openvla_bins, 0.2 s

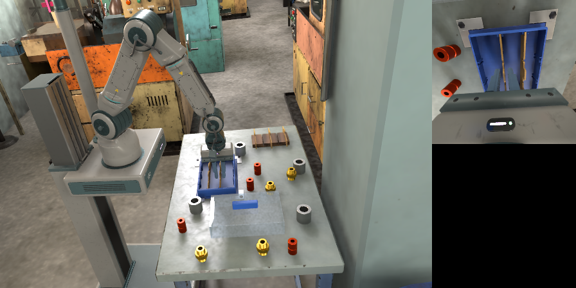R 15 111 1280, 11 85 52, -99 8 8, 16. Base. Camera 796, -11 -85 -52

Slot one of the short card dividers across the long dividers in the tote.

127 113 120 128 128 128 37 128 128 128
